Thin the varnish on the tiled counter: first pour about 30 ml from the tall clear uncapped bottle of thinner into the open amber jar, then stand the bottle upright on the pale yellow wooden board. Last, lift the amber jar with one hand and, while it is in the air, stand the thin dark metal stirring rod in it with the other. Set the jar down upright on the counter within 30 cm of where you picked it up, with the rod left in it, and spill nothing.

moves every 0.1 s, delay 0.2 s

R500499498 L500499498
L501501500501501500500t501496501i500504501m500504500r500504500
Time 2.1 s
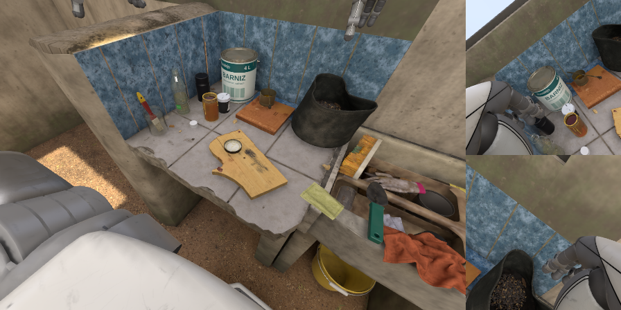C548 R563526368500600500557500582104t509490633i525612635m507613635r489613631e595497276 L439517365500600500443500418103t509510633i525388635m507387635r489387631e370526311

L501504502503503501500t501495501i500505501m500505500r500505500
L502510505505505502500i500504500m500505500r500505500
L503516509507508503500t500490501i500504501
L504522514510510503500t500500499i500500499
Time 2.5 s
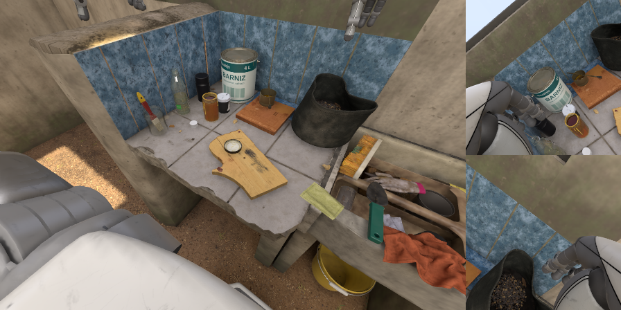C548 R563526368500600500557500582104t509490633i525612635m507613635r489613631e595497276 L439518367499600502441501420097t509506634i525392636m506392635r489391631e370527310

L505526517512512504500t500496500i500503500m500502500
L505528518513514504500t499504499i500499499m500501500
L505529519513514504500m500499500
L505529519513514504500m500499500e493511490
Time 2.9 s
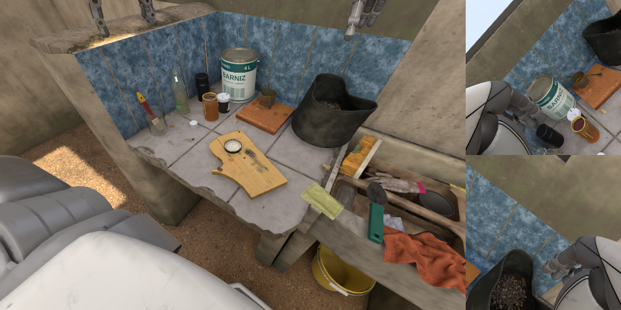C548 R563526368500600500557500582104t509490633i525612635m507613635r489613631e595497276 L441528374495598517429509431090t510501634i525395636m506394635r489393631e367531308

L504530519514514505500
L504530519514514505500
L504530519514514504500
L505530519514514504500
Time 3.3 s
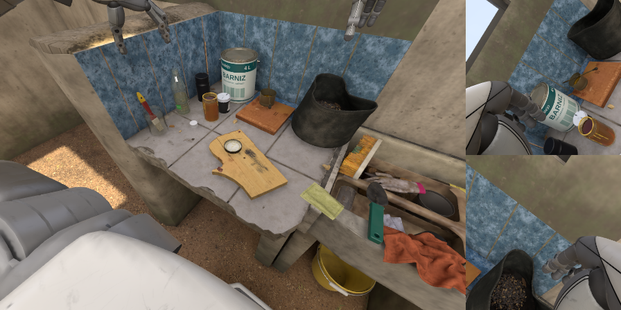C548 R563526368500600500557500582104t509490633i525612635m507613635r489613631e595497276 L442539382494594534417514446094t510504634i525394635m506393635r489393631e365537304

L505530519514514504500
L507531516513514504500e498516499
L509533513513514504500e499516500
L515536509513514505500e500513502
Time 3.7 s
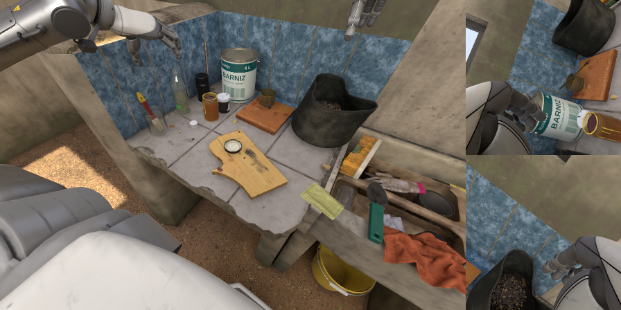C548 R563526368500600500557500582104t509490633i525612635m507613635r489613631e595497276 L445553393498584554406517470094t510504634i525394635m506393635r489393631e363542302

L519539505513514505500e500510502
L524541501514515504500e501506503
L526543498514514504500
L527543497513514504500
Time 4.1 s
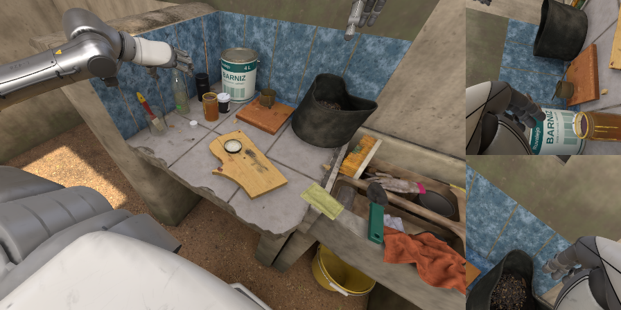C548 R563526368500600500557500582104t509490633i525612635m507613635r489613631e595497275 L451566397503574567401514490094t510504634i525394635m506393635r489393631e363547302

L527544497513514504500e506507514
Re497501502 L525541497512514504500e507512515
L522536497511512504500e508519514
L517526498508509503500e508518513
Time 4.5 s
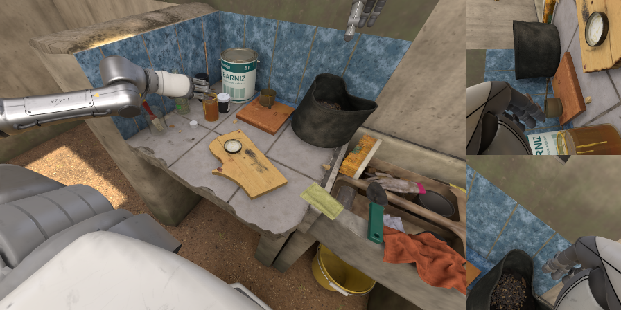C548 R563526368500600500557500582104t509490633i525612635m507613635r489613631e595497276 L463587398515559579401506514094t510504634i525394635m506393635r489393631e364551305

L512518498505507502500e505511509
L507510498503504501500e503507505
L503503498e502502503
Le501499502
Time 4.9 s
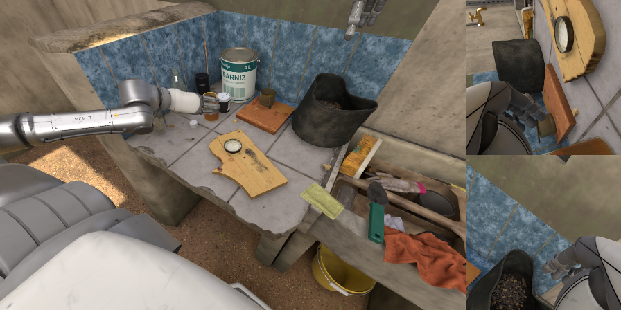C549 R561527365500600500556500583104t509490633i525612635m507613635r489613631e593498272 L468597393522551583403500526094t510504634i525394635m506393635r489393631e365559304

hold
hold
hold
hold
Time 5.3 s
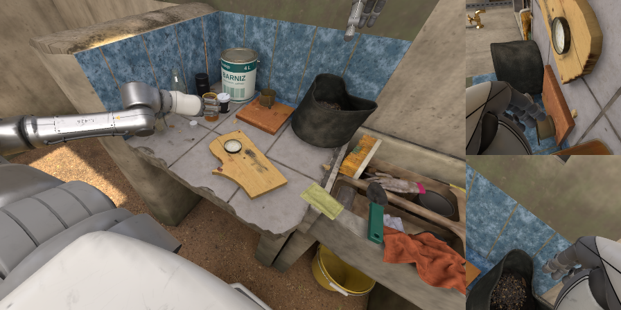C548 R563526368500600500557500582104t509490633i525612635m507613635r489613631e595497275 L470597398523551583404500527094t510504634i525394635m506393635r489393631e367560310

L500497497
hold
hold
hold
L501501502t500498500i500502500r500502500
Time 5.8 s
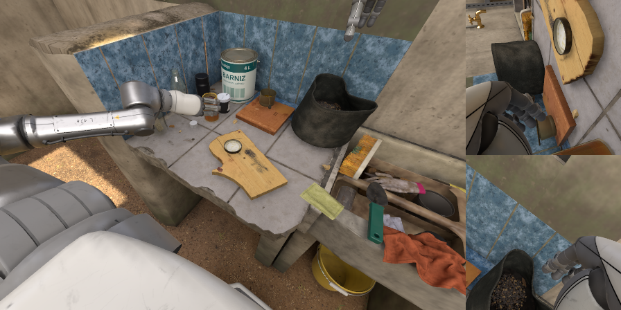C548 R563526368500600500557500582104t509490633i525612635m507613635r489613631e595497275 L470597397523551583404500527094t510504634i525394635m506393635r489393631e367559310

L503504507t500493501i500504501m500502500
L505507513t500499500i500501500r500501500
L505511518t500497500i500502500m500501500r500503500
L506513521t500491500i500506500m500503500r500506500
L506513522t500498500i500502500m500503500r500503500
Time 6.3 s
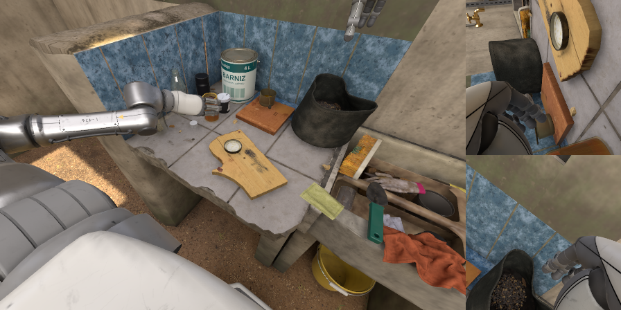C548 R563526368500600500557500582104t509490633i525612635m507613635r489613631e595497276 L471598400523551583404500527089t510500634i525396636m506394635r489394631e368560312

L506511519t500499500i500503500m500505500r500503500
L505508514t500497500i500502500m500501500
L503505508t500487500i500507500m500503500
L502502504t500501500i501500500m500501500
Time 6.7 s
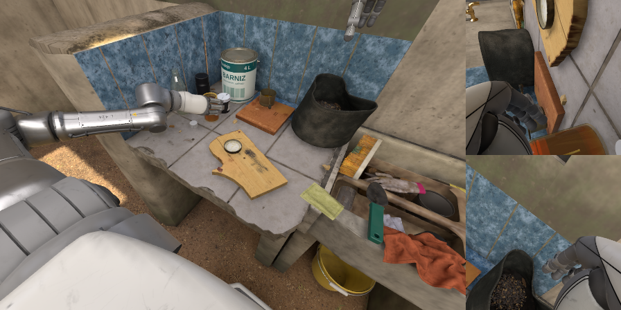C548 R563527368500600500557500582104t509490633i525612635m507613635r489613631e595497275 L474605410523551583404500527081t511497634i525400636m506398635r489399631e373563319

L501500501i500498500m500502500
hold
hold
L500499498i500501500m500502500r500502500
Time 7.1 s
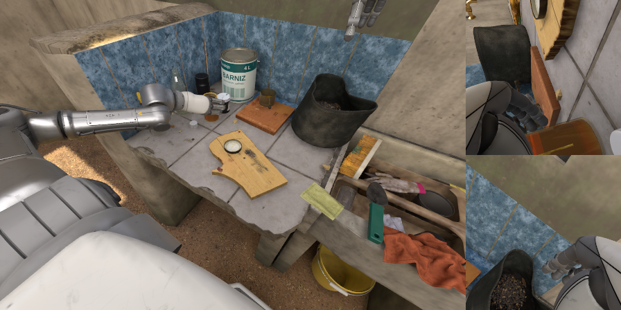C548 R563526368500600500557500582104t509490633i525612635m507613635r489613631e595497275 L475607413523551583404500527074t512492634i525403636m506400635r489400631e375563322

Lt501497500i500504500m500505500r500505500
Li500504500m500505500r500505500
Li500504500m500505500r500505500
Lt501497500i500504500m500505500r500505500
Lt501497500i500504500m500505500r500505500
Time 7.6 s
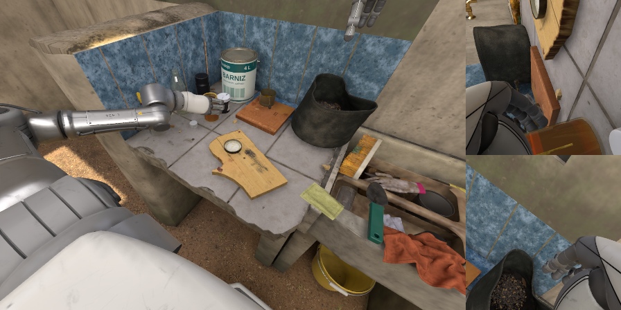C548 R563526368500600500557500582104t509490633i525612635m507613635r489613631e595497275 L475607413523551583404500527073t511494634i525405636m506405635r489405631e375563322

Lt501497500i500504500m500505500r500505500
Lt501496500i500505500m500499500r500505500
Lt501496500i500505500m500499500r500505500
Lt501496500i500505500r499500500
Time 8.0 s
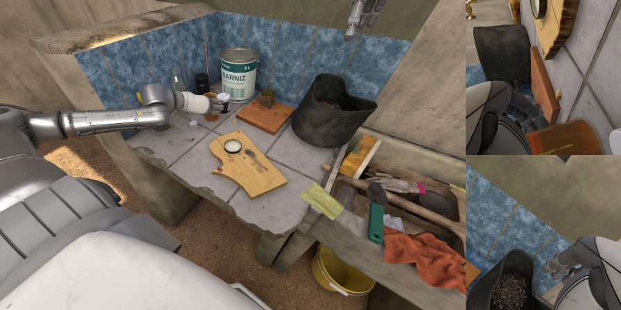C548 R563526368500600500557500582104t509490633i525612635m507613635r489613631e595497275 L475607413523551583404500527066t512491634i525409636m506409635r489410631e375563322

Lt500499500i500501500
Lt500492500i500504500m500503500r500501500
Lt501483498i499509499m500505499r501502500
Lt501478497i499512498m500507499r501503500
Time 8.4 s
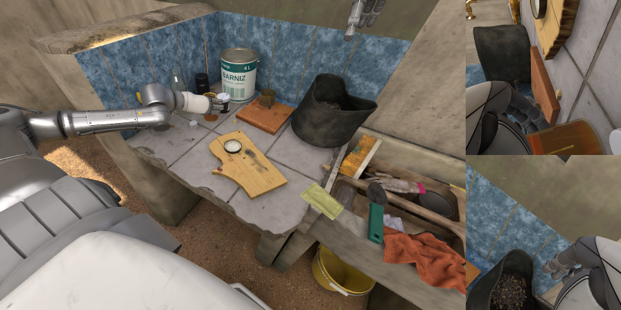C548 R563526368500600500557500582104t509490633i525612635m507613635r489613631e594497275 L475607413523551583404500527061t512489634i525413636m506409635r488412631e375563322

Lt501479497m500505499r500503500
Lt501477497i499514498m500508499r500504500
Lt501477496
Lt501477496m500507499
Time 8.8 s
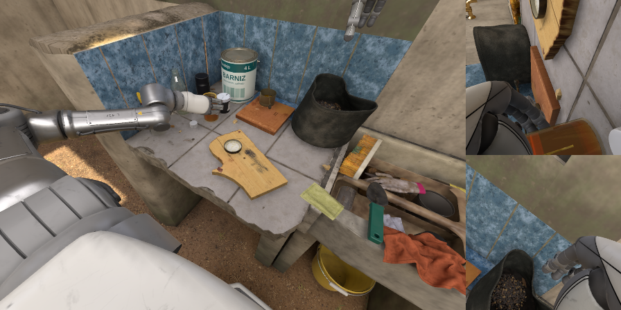C548 R563526368500600500557500582104t509490633i525612635m507613635r489613631e595497275 L475607413523551583404500527058t512487634i525414635m506411635r489413631e375563322

Lt501477496
Lt501477496
L500496499t501477497
L501494498t501477497
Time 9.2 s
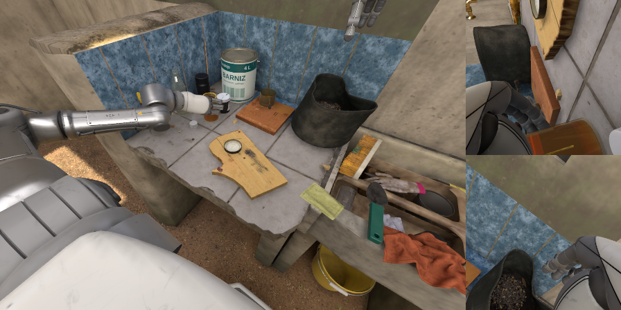C548 R563526368500600500557500582104t509490633i525612635m507613635r489613631e595497275 L475607413523551583404500527057t512487634i525414635m506412635r489413632e375563322

L503489497t501477497
L505485495501501500500t501477496
L508482492501502500500t501477496
L511480488500503500500t501477496
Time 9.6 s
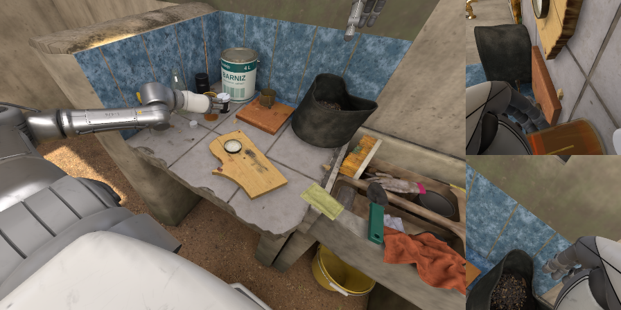C548 R563527368500600500557500582104t509490633i525612635m507613635r489613631e595497275 L475605413523551583404500527057t512487634i525414635m507412635r489413632e375562322

L516480485500503500500t501477497r500504499
L521481482500504500500t501477497
L526484479501505499500t501477497
L529488476500506500500t501477496
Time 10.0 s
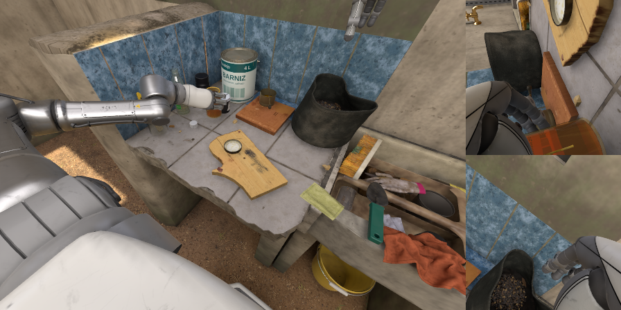C548 R563526368500600500557500582104t509490633i525612635m507613635r489613631e595497275 L480598409526551582405500530057t512487634i525414635m507412635r489413632e375558323

L533492474500507500500t501477496
L535494473500507500500t501477496e512515513
L535497473500507499500t501477496e514521513
L535498473500508499500t501477497e516520514
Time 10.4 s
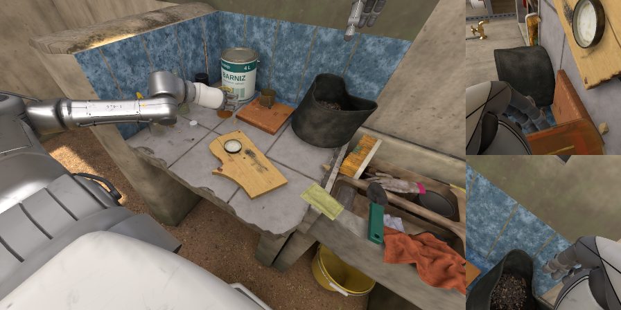C548 R563526368500600500557500582104t509490633i525612635m507613635r489613631e595497275 L490594401531551580407500536057t512487634i525414635m507412635r489413631e378559326

L535499473500508500500t501477497e517519515
L534500473500507500500t501477497e519520515
L533502474500507500500t501477496
L531504476500507500500t501477496
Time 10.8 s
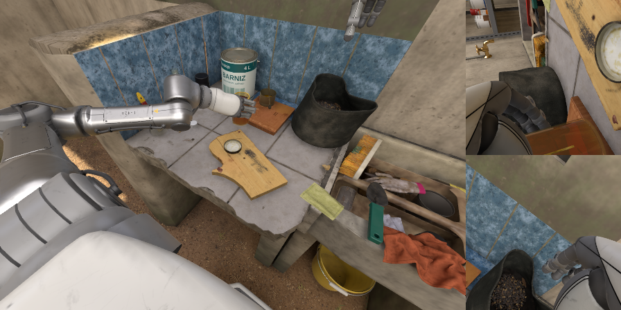C548 R563526368500600500557500582104t509490633i525612635m507613635r489613631e594497275 L505594391540551577411500546057t512487634i525414635m507412635r489413631e384569332

L527508479500506500500t501477496
L523511482500505499500t501477497
L518513485500504499500t501477497
L514515488t501477497
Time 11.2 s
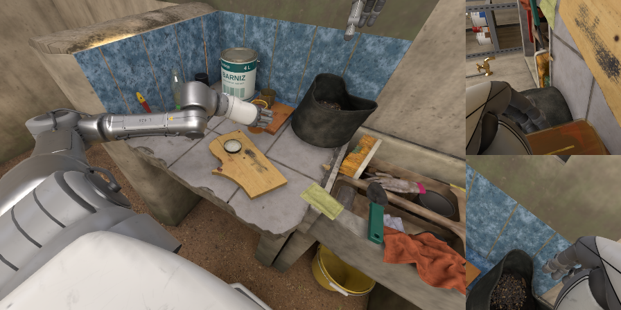C548 R563526368500600500557500582104t509490633i525612635m507613635r489613631e594497275 L520596380547551572416500555057t512487634i525414635m507412635r489413631e392577337

L510513492500502500500t501477496
L506512494t501477496
L503509497t501477496
L500507497t501477497
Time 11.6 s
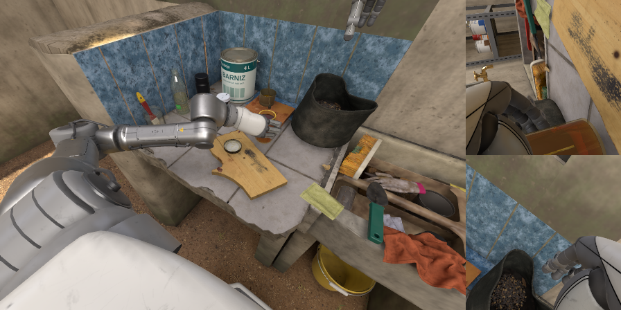C548 R563526368500600500557500582104t509490633i525612635m507613635r489613631e594497275 L526603376550551570419500558057t512487634i525414635m507412635r489413631e397586337

L500503498t501477497
L500501498t501477497
Lt501477496
Lt501477496
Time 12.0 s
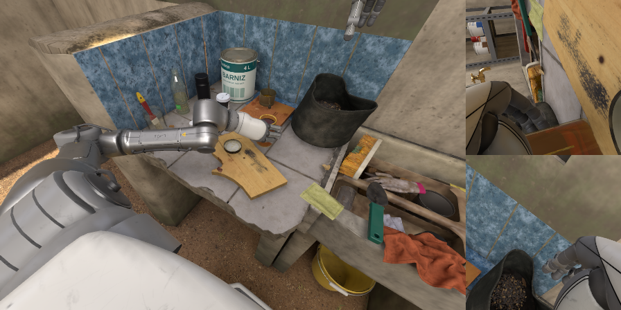C548 R563526368500600500557500582104t509490633i525612635m507613635r489613631e594497275 L527606375550551570419500558057t512487634i525414635m507412635r489413631e398588337

Lt501477496
Lt501477497
L500499499t501483498i499510499m500505499r500502500
Lt500494500i500503500m500502500r500501500
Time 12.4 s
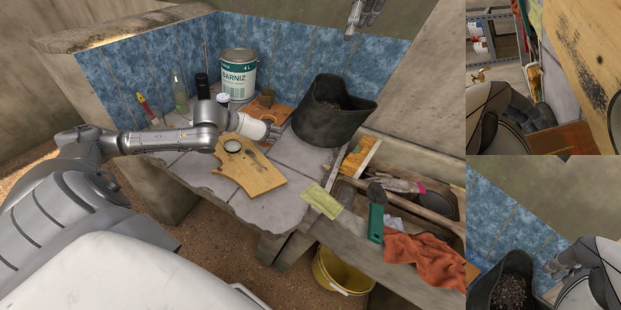C548 R563526368500600500557500582104t509490633i525612635m507613635r489613631e594497275 L527607375550551570419500558057t512487634i525414635m507412635r489413631e398588337

Lt500501500i500499500m500499500r500499500
hold
Li500499500m500499500r500499500
L500499498t500500499i500499500m500499500r500499500
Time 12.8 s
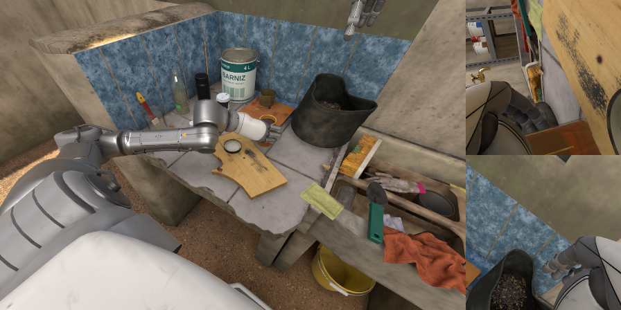C548 R563526368500600500557500582104t509490633i525612635m507613635r489613631e594497275 L527607375550551570419500558060t512488634i525414635m507411635r489413631e398588337

Lt500502500i500497500m500497500r500497500
Lt499506500i500493500m500494500r500493500
Lt499508500i500490500m500491500r500490500
Lt499508500i500490500m500490500r500490500
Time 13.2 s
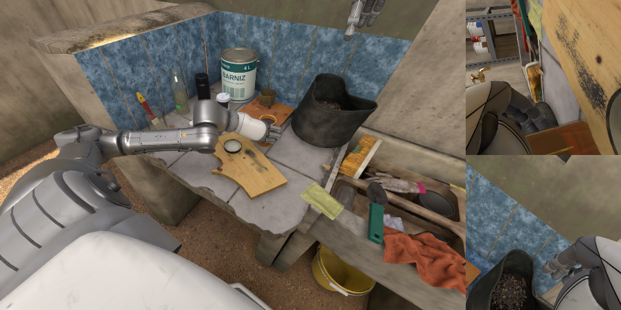C548 R563526368500600500557500582104t509490633i525612635m507613635r489613631e594497275 L527607375550551570419500558063t512490633i525412635m507409635r489411631e398588337

Lm500494500
Lm500498500r500497500
L500498498i500499500
L498496495t499503500i500496500m500497500r500496500
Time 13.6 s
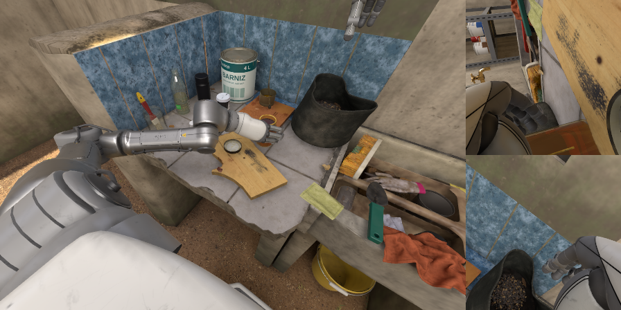C548 R563526368500600500557500582104t509490633i525612635m507613635r489613631e594497275 L527607375550551570419500558083t511499634i525400635m507399635r489399631e398588337

L495494491t499505500i500494500m500495500r500494500
L490490485
L487485481
L484479481501499500500
